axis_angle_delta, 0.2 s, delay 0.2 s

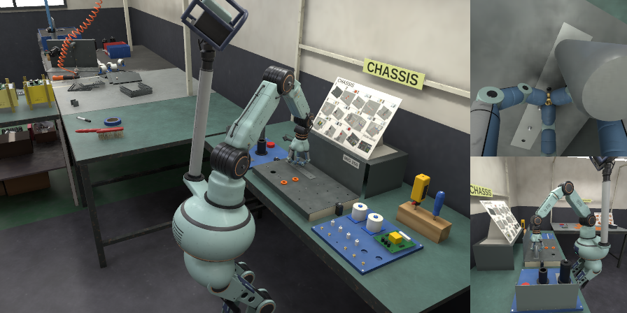R 449 218 51, -1 7 -100, 100 -9 -2, 7, tips 0 -11 132, 10 6 132, -10 6 132. Base. Camera -599 -1187 961, 40 80 -45, 90 -44 0

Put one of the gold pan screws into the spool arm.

position: 0.0 0.3 -1.1; gripper: 0.0; thumb: 0.0 0.2 -0.1; index: -0.3 -0.2 -0.2; middle: 0.3 -0.2 -0.2
base: 0.0 0.0 0.0
